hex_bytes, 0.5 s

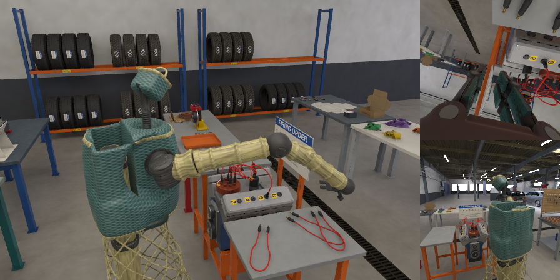R 666 903 1567, -8 46 88, -100 0 -9, 28. Base. Camera 1128, 0 37 93, 100 1 0

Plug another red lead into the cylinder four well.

B04807997800800800BFE800800800
